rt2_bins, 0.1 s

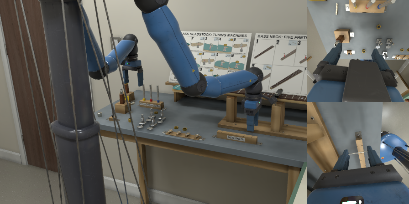R 540 -358 80, 1 0 -100, -98 -18 -1, 55. L 531 327 178, 0 0 -100, 0 -100 0, 94. Base. Camera -866 -1021 734, 71 62 -33, 64 -77 -6

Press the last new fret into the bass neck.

0 137 132 143 128 128 128 135 128 128 128 128 128 128 0 128 128 128
